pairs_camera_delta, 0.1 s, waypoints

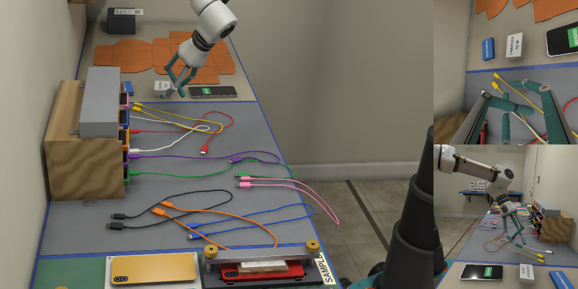R -156 -157 1608, -56 56 62, 70 71 -1, 47, tips 0 53 155, 16 9 199, -15 9 200. Base. Camera 1596, 5 -86 -50

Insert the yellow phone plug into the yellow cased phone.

position x=-33 y=-3 z=+18 rotation rx=+0.0 ry=+0.8 rz=+1.0 grip=-1 thumb thumb_x=+0 thumb_y=+0 thumb_z=+0 index index_x=+0 index_y=+0 index_z=+0 middle middle_x=-1 middle_y=+0 middle_z=+0 | base forward=+0 left=-1 turn_left=+0.0
